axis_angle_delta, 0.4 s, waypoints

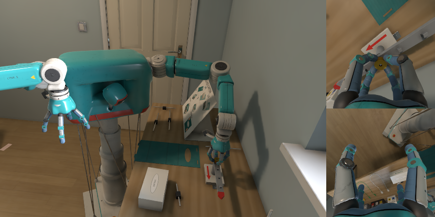R 338 -199 331, -1 0 -100, 20 98 0, 126, tips 0 -73 123, 72 0 123, 0 72 123, -72 0 123. L 475 407 104, 0 0 -100, -93 37 0, 22, tips 0 18 123, 18 0 122, 0 -18 122, -18 0 123. Base. Camera 1049 -148 780, -79 37 -49, 39 92 5

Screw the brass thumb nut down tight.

right position: 0.0 0.0 0.0; rotation: 0.20 -0.97 0.12 0.1
left position: 0.0 -0.1 0.1; rotation: 0.00 0.00 1.00 9.2; gripper: 0.8; thumb: 0.0 0.0 0.0; index: -0.1 0.0 0.0; middle: 0.0 0.1 0.0; ring: 0.1 0.0 0.0
base: 0.0 0.0 0.0
